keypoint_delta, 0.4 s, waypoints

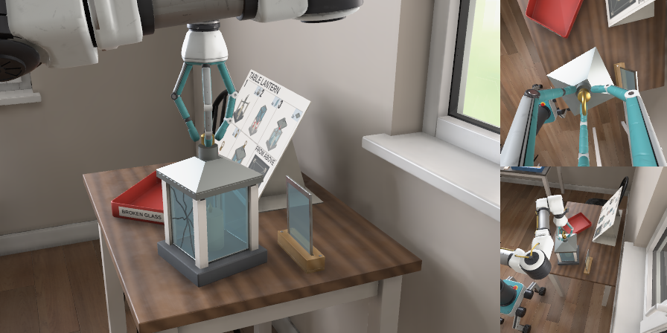R -85 342 1097, 0 100 0, 92 0 -39, 34, tips 0 -24 199, 21 12 199, -20 12 199. Base. Camera 605, 0 35 94, 100 1 0

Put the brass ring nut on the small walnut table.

R500500501508499495490499504t500505500i496498500m504497500 B500500500
